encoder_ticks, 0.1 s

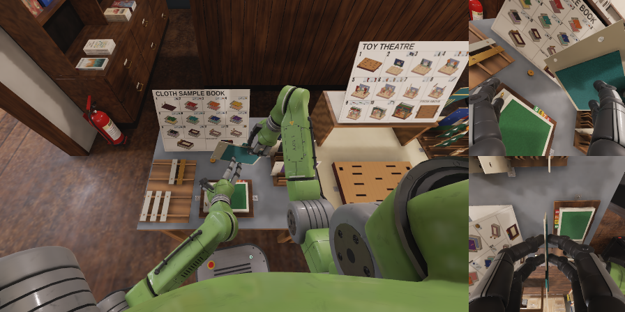R joints 6 -25 75 63 144 145 -46, 468 -152 1026, 5 34 -94, -99 16 0, 0, tips 18 -8 145, 18 7 146, -18 7 146, -18 -8 146. L joints -57 -42 42 93 108 69 -5, 421 -13 962, 86 -8 -50, 23 -82 52, 126, tips 18 81 143, 18 -81 143, -18 -81 142, -18 81 143. Torso joints 820. Base. Head -10 60. Camera 98 -12 1650, 49 -9 -87, -17 -98 0
2116,1768,2901,2769,3684,3696,1523,0,18,-8,145,18,7,146,-18,7,146,-18,-8,146,1396,1565,2524,3101,3276,2835,1989,126,18,81,143,18,-81,143,-18,-81,142,-18,81,143,820,0,0,2048,1934,2730

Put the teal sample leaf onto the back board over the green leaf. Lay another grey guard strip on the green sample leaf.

2116,1768,2901,2769,3685,3696,1523,0,18,4,139,18,-10,137,-18,-10,137,-18,10,136,1365,1608,2434,3103,3129,2765,2277,126,18,81,143,18,-81,142,-18,-81,142,-18,81,142,820,0,0,2048,1934,2730
